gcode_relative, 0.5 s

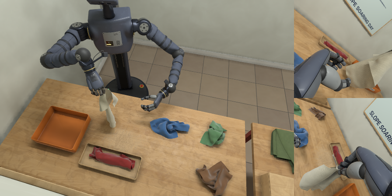R 588 -61 370, 0 0 -100, 93 36 0, 0, tips 13 41 126, 21 53 126, 4 48 125, -13 47 121, -27 49 110. L 563 164 163, -8 -99 -12, -100 8 0, 37, tips 15 -20 124, 21 -72 125, 4 -73 126, -12 -73 121, -28 -75 109. Base. Camera 1193 130 1219, -53 5 -85, 11 99 -1

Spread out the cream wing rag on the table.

T1 G91 G1 X-2.1 Y4.0 Z-1.7 A-0.3 B-0.1 C16.6 S0.0
T2 G91 G1 X2.1 Y-19.2 Z9.6 A-0.1 B-0.1 C-3.8 S36.5
T2 M100 (thumb) 0.1 0.1 0.8
T2 M100 (index) 0.0 -2.6 0.7
T2 M100 (middle) 0.2 -0.5 -1.0
